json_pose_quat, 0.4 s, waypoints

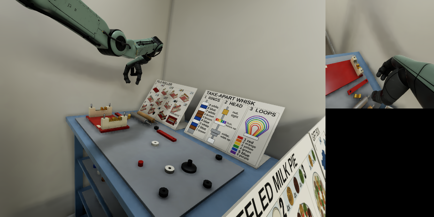R 694 334 259, 0 0 -100, -42 91 0, 45, tips 19 24 149, 30 88 150, 9 88 150, -13 48 80. Base. Camera 123 -541 370, 68 69 -25, 73 -68 13
{"arm": {"position": [0.694, 0.334, 0.259], "rotation": [0.001, -0.216, 0.976, 0.000], "gripper": 0.045, "thumb": [0.019, 0.024, 0.149], "index": [0.030, 0.088, 0.150], "middle": [0.009, 0.088, 0.150], "ring": [-0.013, 0.048, 0.080]}, "base": [0.000, 0.000, 0.000]}

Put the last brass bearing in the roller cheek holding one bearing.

{"arm": {"position": [0.694, 0.334, 0.160], "ring": [-0.013, 0.049, 0.080]}}
